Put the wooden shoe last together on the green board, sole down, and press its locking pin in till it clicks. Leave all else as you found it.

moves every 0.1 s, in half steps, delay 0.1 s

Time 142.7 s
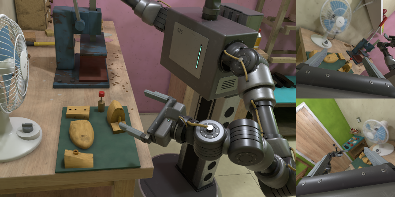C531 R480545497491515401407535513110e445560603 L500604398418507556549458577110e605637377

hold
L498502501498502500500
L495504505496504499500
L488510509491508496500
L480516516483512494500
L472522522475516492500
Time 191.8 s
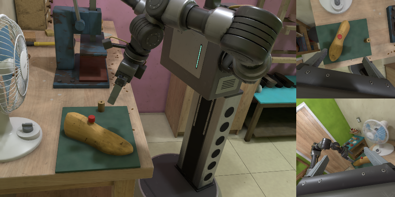C531 R480546497491515401407535513110e445560603 L486612428468595506520500598110e558544387

done
